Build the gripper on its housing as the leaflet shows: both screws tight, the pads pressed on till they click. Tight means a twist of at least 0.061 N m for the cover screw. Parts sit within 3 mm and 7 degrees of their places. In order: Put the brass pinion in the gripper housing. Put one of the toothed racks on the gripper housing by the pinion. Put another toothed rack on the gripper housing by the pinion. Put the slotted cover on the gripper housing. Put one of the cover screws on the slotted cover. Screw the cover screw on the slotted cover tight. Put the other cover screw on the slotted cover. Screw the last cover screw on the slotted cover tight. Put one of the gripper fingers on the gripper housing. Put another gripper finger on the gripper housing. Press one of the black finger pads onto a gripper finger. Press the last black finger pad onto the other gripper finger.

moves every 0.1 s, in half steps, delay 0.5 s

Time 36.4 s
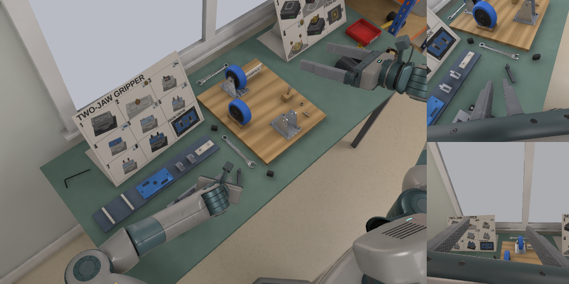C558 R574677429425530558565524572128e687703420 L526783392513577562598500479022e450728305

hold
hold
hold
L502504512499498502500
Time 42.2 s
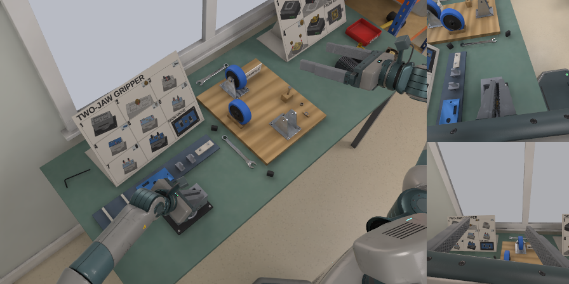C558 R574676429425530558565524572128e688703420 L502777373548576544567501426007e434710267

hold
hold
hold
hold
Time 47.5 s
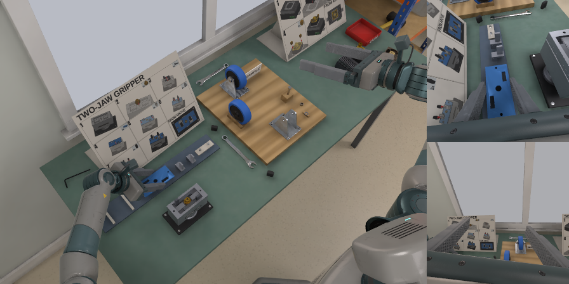C558 R574677429425530558565524572128e687704420 L466792395550575543566500425055e438725282

L587418425501500498500
L588446424
L584476427
L565512442498500499500
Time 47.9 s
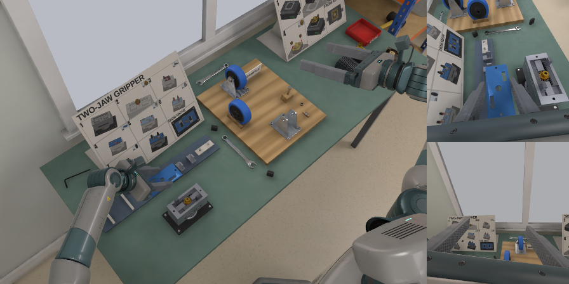C558 R574676429425530558565524572128e687704420 L476776387549575544566500425055e435715273

L541532463
L521532481
L508522490
hold
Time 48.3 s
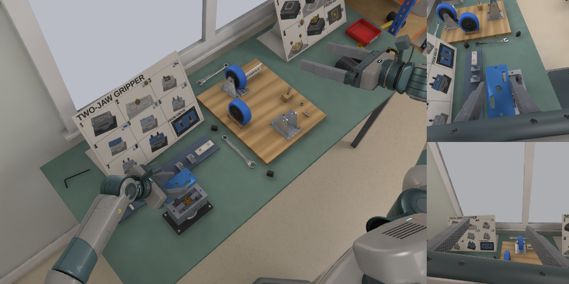C558 R574676429425530558565524572128e688703420 L489766376549575544566501425055e433707264

hold
hold
hold
hold
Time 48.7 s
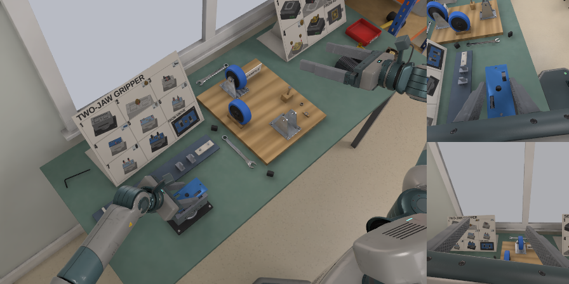C558 R573677429425530558565524572128e688703420 L494771371549575544566500425055e433709262

L499500497
L499502497
L499506497
L501510498
L501510498
L501510498
L502508496
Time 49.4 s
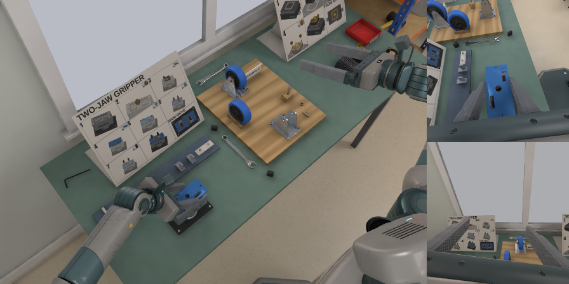C558 R574676429425530558565524572128e688703420 L494771371549575544566500425055e433709262

L502508496
L502508496
L501510498
L501512498
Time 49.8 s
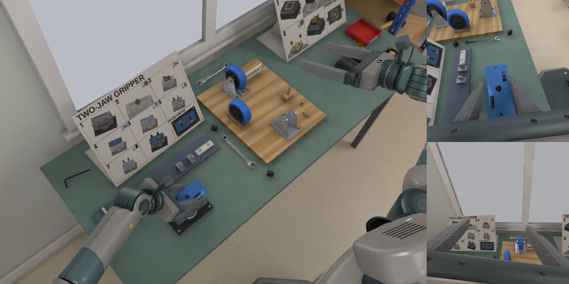C558 R574676429425530558565524572128e688703420 L494773371549575544566500425055e433710262

L501514498
L501514498
L499514497
L499512497
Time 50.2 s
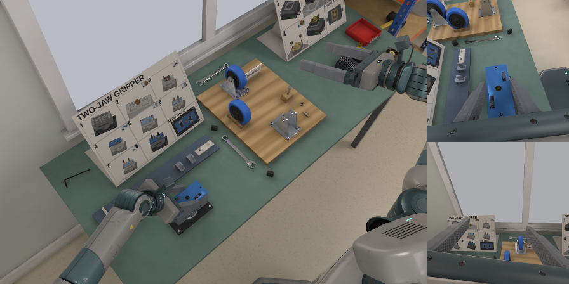C558 R574676429425530558565524572128e688703420 L494774371549575544566500425055e433711262

L501510498
hold
hold
hold
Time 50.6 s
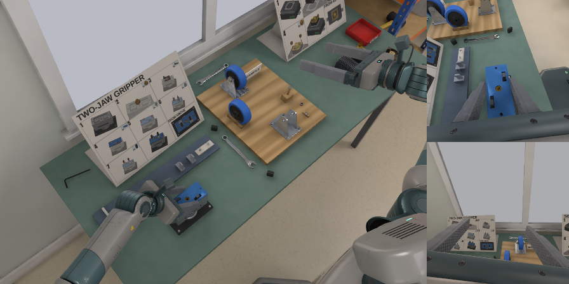C558 R574676429425530558565524572128e688703420 L494777371549575544566500425055e433712263

L502500496500500500514
L501500498500500500509
L501500498
hold
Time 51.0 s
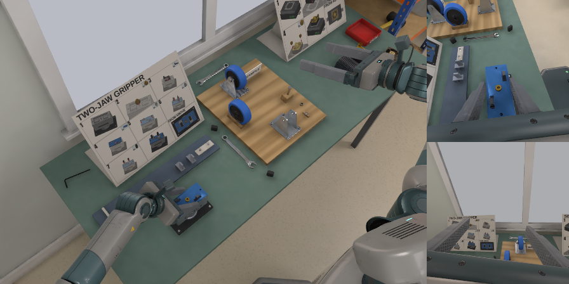C558 R574676429425530558565524572128e688703420 L494778371549575544566500425055e433713263

hold
hold
L501474498e498482499
Re499500502 L500448500500496500500e496466500
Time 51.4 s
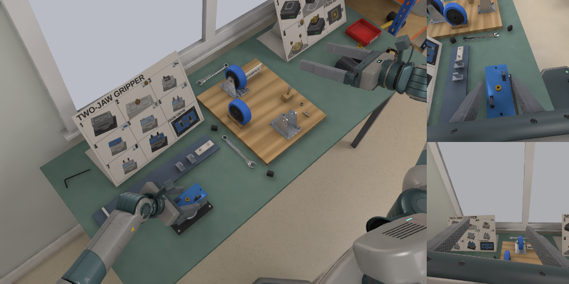C558 R574676429425530558565524572128e688703420 L494779371549575544566500425064e433713263

L502420516495480507500
L506406533487462512500
L513422562481444516500
L518452587475432518500
L519488605471424518460
L520516619465416516460
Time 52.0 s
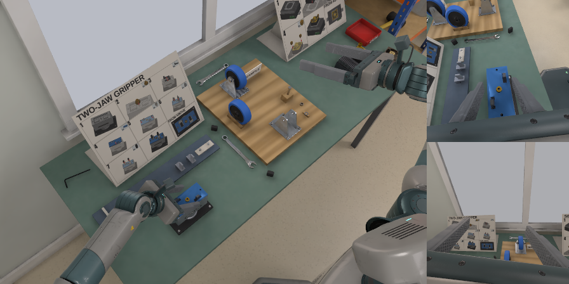C558 R573677429425530558565524572128e688703420 L494773372548576545568500427064e433709263

L521534623462408514463e603444711
L521550623457404510500e623468715
L521556621456402506500e636494705
L520566614457404500500e641526688
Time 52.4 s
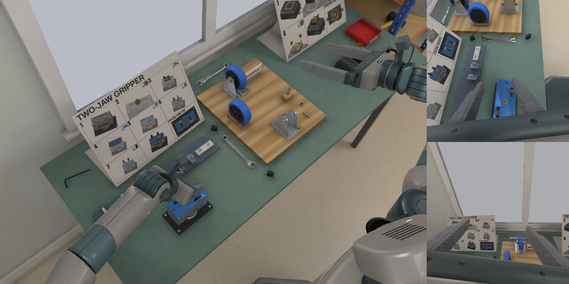C558 R574676429425530558565524572128e688703420 L496764383527585546588499452060e437692279

L520570608461408495500
L521576597464414492500
L518580587468420489500
L517582570473432487500
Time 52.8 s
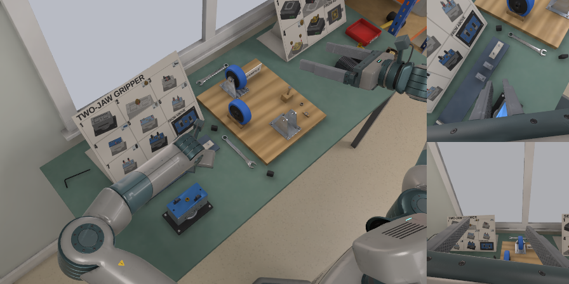C558 R574677429425530558565524572128e688703420 L499771402502595533600499498023e453686311

L514578549479442487500
L510564528487458490500
hold
L501520503
